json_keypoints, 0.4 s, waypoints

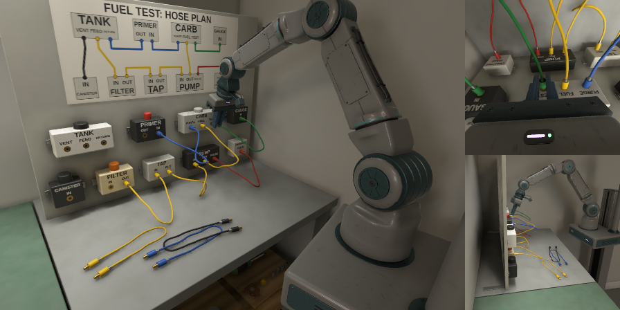R 672 -144 231, 35 -7 -93, 18 98 0, 12. Camera 2 610 509, 57 -73 -37, -78 -63 4
{"arm": {"points": [630.2, -136.2, 343.6, 669.2, -160.2, 231.5, 675.0, -128.3, 231.4]}}

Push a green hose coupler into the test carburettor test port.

{"arm": {"points": [643.3, -137.6, 342.4, 683.9, -155.5, 230.5, 687.5, -135.7, 230.4]}}
